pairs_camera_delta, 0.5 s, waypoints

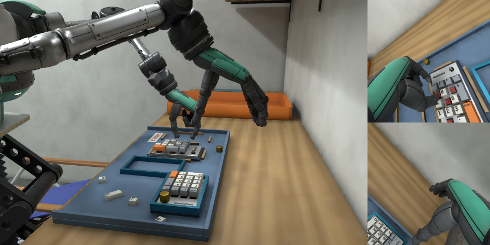R 82 -8 599, 1 96 27, 100 -2 4, 96, tips 15 -12 123, 21 106 124, 4 106 125, -13 107 122, -28 104 102. L 5 35 933, -5 96 27, -100 -6 2, 18, tips 15 -23 124, 15 -68 126, 7 -43 74, -9 -41 64, -22 -39 58. Base. Camera 347, -1 -96 -27

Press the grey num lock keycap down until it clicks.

R: position x=+0 y=+0 z=+0 thumb thumb_x=+0 thumb_y=+0 thumb_z=+0 | L: position x=-18 y=+9 z=+5 rotation rx=+0.2 ry=-0.9 rz=+3.4 grip=-2 thumb thumb_x=+0 thumb_y=-2 thumb_z=+0 index index_x=+0 index_y=+0 index_z=-1 middle middle_x=+0 middle_y=+0 middle_z=+0 ring ring_x=+0 ring_y=+0 ring_z=+2 little little_x=+0 little_y=+0 little_z=+1
